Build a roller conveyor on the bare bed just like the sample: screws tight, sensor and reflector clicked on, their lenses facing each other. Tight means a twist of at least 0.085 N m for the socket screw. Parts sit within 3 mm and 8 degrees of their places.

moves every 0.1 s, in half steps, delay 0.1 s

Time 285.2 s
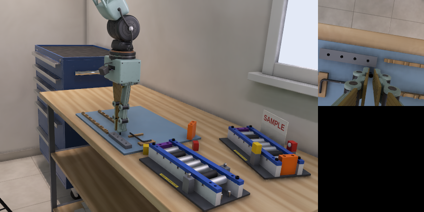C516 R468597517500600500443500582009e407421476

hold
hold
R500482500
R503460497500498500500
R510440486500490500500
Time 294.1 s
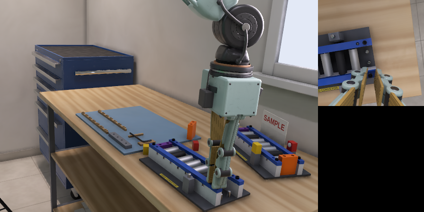C516 R536589416499600500528500404015e439439407

hold
hold
R500500502500466500500
R500500502500432500500
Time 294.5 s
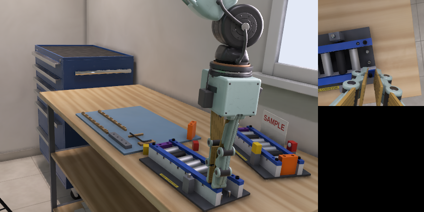C516 R536589416499600500537500407015e439439407

R500500502500416500500
R500500500500414500500
R500500500500414500500
R500500500500416500500
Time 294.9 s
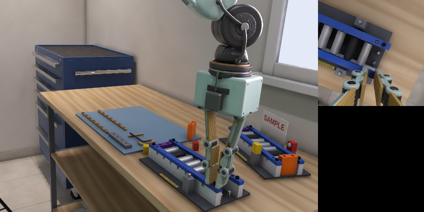C516 R536589417499600500580500440015e439439407

R500500500500416500500
R500500500502416500500
R500500500502416500500
R500500500500416500500
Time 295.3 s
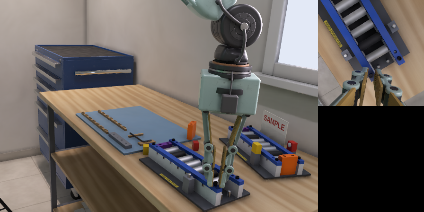C516 R536589417500600500600500506015e439439407

R500500500500416500500
R500500500500416500500
R500500500500416500500
R500500500500416500500
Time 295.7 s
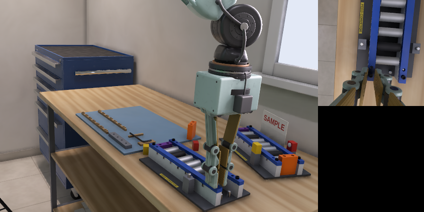C516 R536589416500600500582500557015e439439407

R500500500500418500500
R500500500500418500500
R500500500500416500500
R500500500500418500500
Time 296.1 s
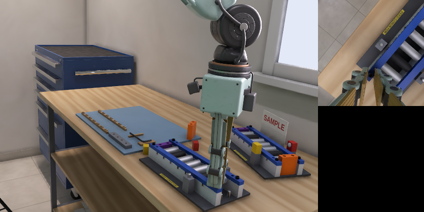C516 R536589417500600500527500596015e439439407

R500500500500418500500
R500500500500420500500
R500500500500420500500
R500500500500420500500
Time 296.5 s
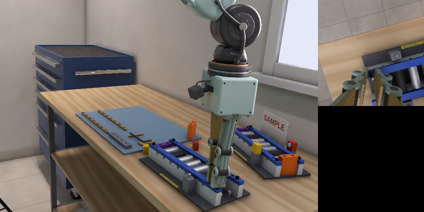C516 R536589417500600500475500597015e439438407

R500500500500418500500
R500500500500418500500
R500500500500420500500
R500500500500420500500
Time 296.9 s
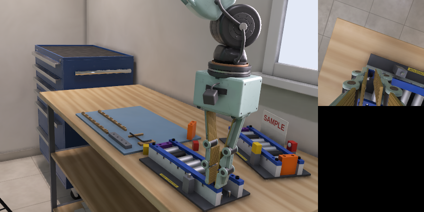C516 R536589417500600500419500559015e439438407

R500500500500420500500
R500500500500418500500
R500500500500418500500
R500500500500420500500
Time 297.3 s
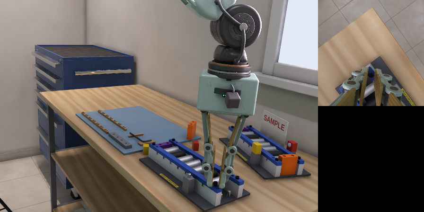C516 R536589417500600500401500510015e439439407

R500500500500420500500
R500500500500418500500
R500500500500416500500
R500500500500416500500
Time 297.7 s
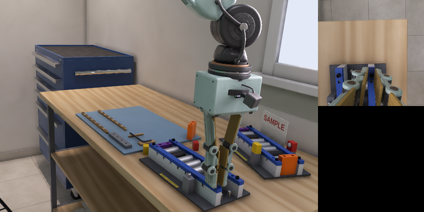C516 R536589417500600500412500452015e439439407

R500500500500416500500
R500500500500416500500
R500500500500416500500
R500500500500416500485
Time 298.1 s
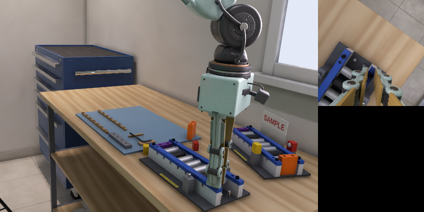C516 R536589417500600500457500410015e439439407

R500500500500440500500
R500500500500474500500
hold
R500500500500502500500
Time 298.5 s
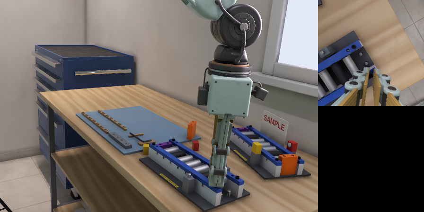C516 R536589416500600500491500400009e439439407

R502500500500526500500
R502500500500558500500
R500500500500580500500
R500500500500584500500
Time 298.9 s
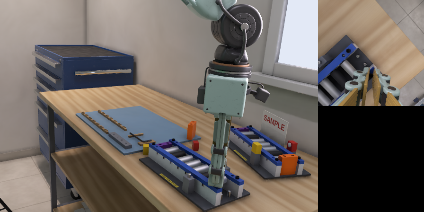C516 R536589416500600500464500407008e439439407

R501500502500584500500
R501500502500584500500
R501500502500584498500
R502500500500582498500
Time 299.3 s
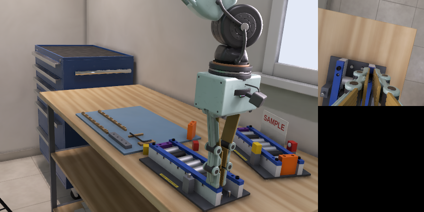C516 R536589416500600500412500452008e439439407

R502500500500582500500
R502500500500582500500
R501500502500584500500
R501500502500584498500
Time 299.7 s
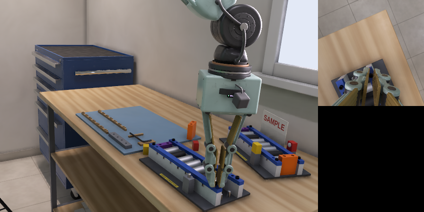C516 R536589416500600500401500511008e439439407

R501500502502582500500
R502500500500582500500
R502500500500582500500
R501500502500584498500
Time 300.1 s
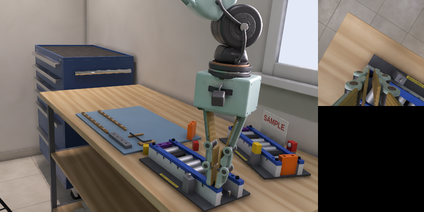C516 R536589416500600499425500566008e439439407

R501500502500584498500
R502500500500582500500
R502500500500582500500
R502500500500582498500
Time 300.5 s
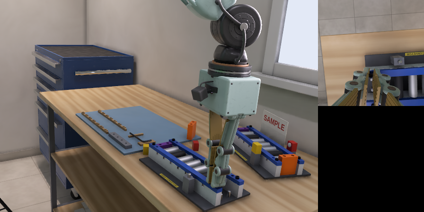C516 R536589417499600499477501597008e439439407

R502500500500584498500
R502500500500584500500
R502500500502582500500
R502500500500582498500
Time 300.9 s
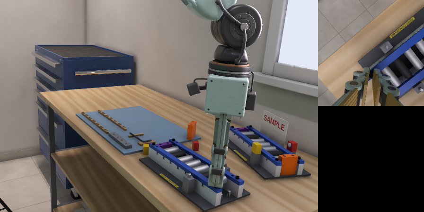C516 R536589417499600499538501592008e439439407

R502500500500584498500
R502502500500584500500
R502502500500582500500
R502502500500582498500
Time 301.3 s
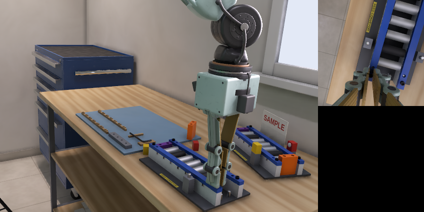C516 R536589417499600500585501553008e439440407

R502500500500582498500
R502500500500584498500
R502500500500584500500
R502502500500582500500
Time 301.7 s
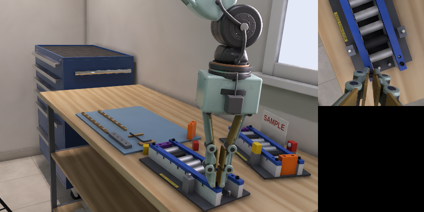C516 R536589417500600500600500494008e439439407

R502502500500582500500
R500502500500584498500
R500502500500584498500
R500502500500582500500
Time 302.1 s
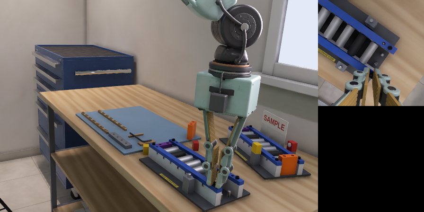C516 R536589417500600500578500437008e439439407

R502502500500582502500
R502502500500580500500
R500502500500560498500
R500502500500534498510
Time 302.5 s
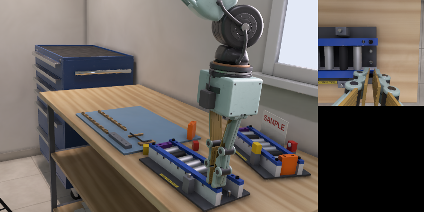C516 R536589416500600500537500407008e439440407

R502502500500514500506
hold
R500500500
hold
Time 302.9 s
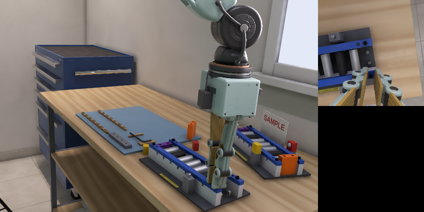C516 R536590417500600500528500404015e439439407

hold
hold
R500500500500464500500
R500500500500430500500
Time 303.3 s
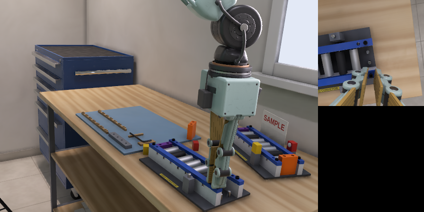C516 R536589417500600500537500407015e439439407

R500500500500416500500
R500500500500416500500
R500500500500416500500
R500500500500416500500
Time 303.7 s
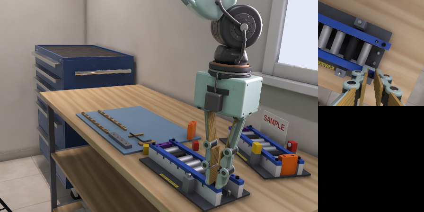C516 R536589417500600500584500446015e439439407

R500500500500416500500
R500500500500416500500
R500500500500416500500
R500500500500416500500
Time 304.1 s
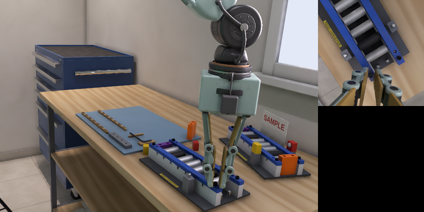C516 R536589417500600500600500505015e439439407

R500500500500416500500
R500500500500416500500
R500500500500416500500
R500500500500416500500
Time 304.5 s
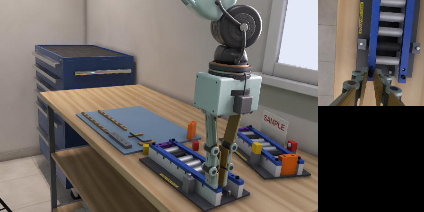C516 R536589417500600500582500557015e439439407

R500500500500416500500
R500500500500416500500
R500500500500418500500
R500500500500418500500
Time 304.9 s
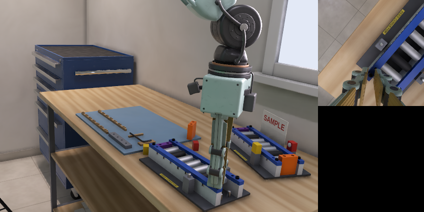C516 R536589417500600500527500596015e439439407

R500500500500418500500
R500500500500420500500
R500500500500420500500
R500500500500418500500
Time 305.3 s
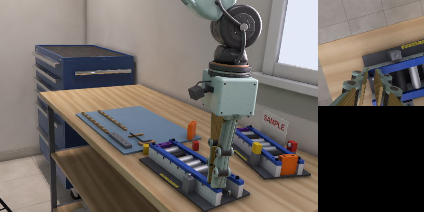C516 R536589417500600500475500597015e439439407

R500500500500418500500
R500500500500420500500
R500500500500420500500
R500500500500420500500
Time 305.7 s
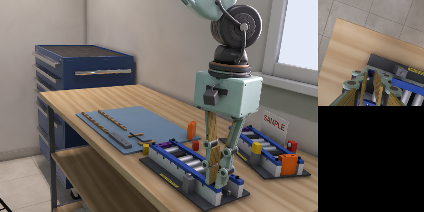C516 R536589417500600500420500559015e439439407

R500500500500418500500
R500502500500418500500
R500502500500420500500
R500500500500420500500
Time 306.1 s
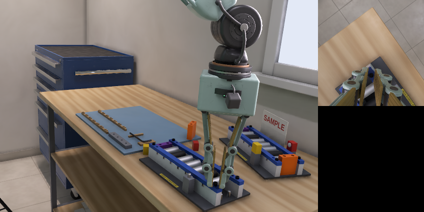C516 R536590417500600500400500503015e439439407

R500498500500418500500
R500500500500416498500
R500500500500416500500
R500500500500416500500
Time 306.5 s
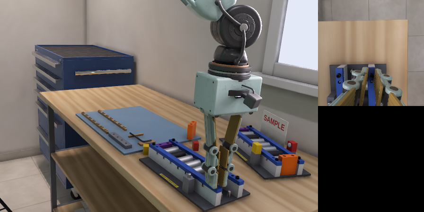C516 R536590417500600500413500451015e439439407

R500500502500416500500
R500500500500416500500
R500500500500416500500
R500500500500418500485
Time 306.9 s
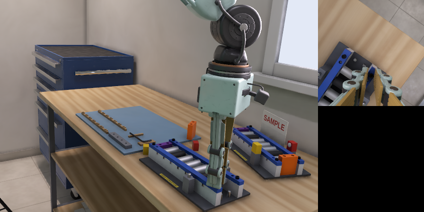C516 R536589417500600500465500406015e439439407

R500500500500442500500
R500500500500474500500
hold
R500500500502502500500
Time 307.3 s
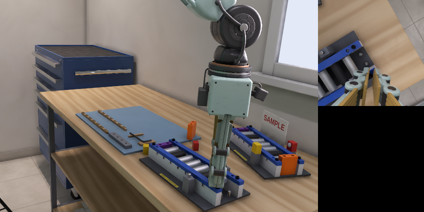C516 R536590416500600500491500400008e439439407

R500500500502526500500
R500500500500558500500
R500500502498578500500
R500500502500584500500
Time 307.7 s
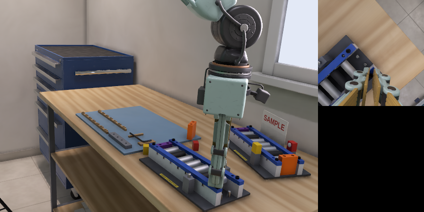C516 R536590416500600500464500407008e439439407

R500500502502584500500
R500500500502584500500
R501500502500582500500
R501500502500582500500
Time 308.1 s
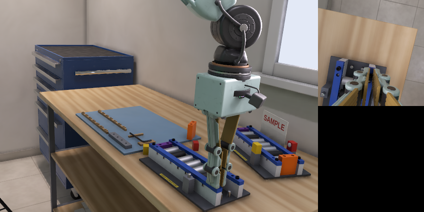C516 R536590416500600500412500452008e439439407

R501500502500582500500
R501500502500584500500
R501500502500584500500
R501500502500582500500
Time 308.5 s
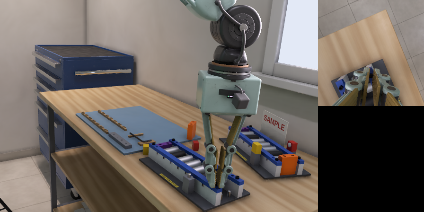C516 R536590416500600499401500512008e439439407

R501500502502582499500
R501500502500584498500
R502500500500584500500
R501500502500582500500
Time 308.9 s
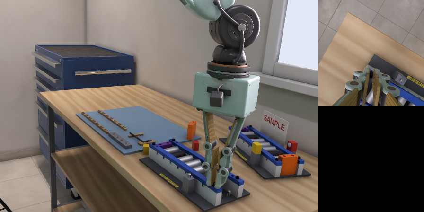C516 R536590416500600499426501567008e439439407

R501500502502582499500
R501500502502582499500
R502500500502582500500
R502500500500584500500
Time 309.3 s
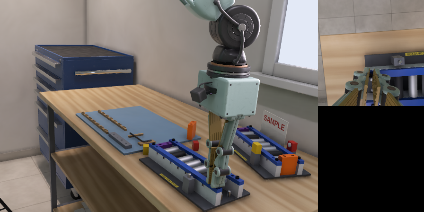C516 R536590416500600500478500597008e439439407

R502500500499584498500
R501500502500582500500
R502500500502582500500
R502500500502582500500
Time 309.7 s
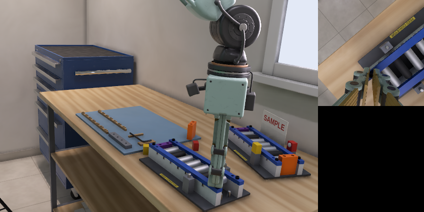C516 R536590417500600499531501595008e439439408

R502500500500582498500
R502500500500584500500
R502500500500584500500
R502500500500582500500
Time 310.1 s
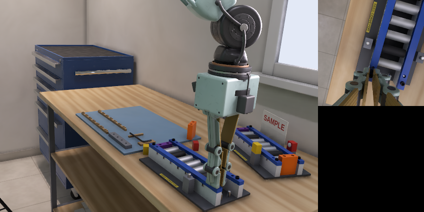C516 R536590417499600500580501559008e439439407

R502500500499582498500
R502500500499582498500
R502500500500584500500
R502500500502584500500
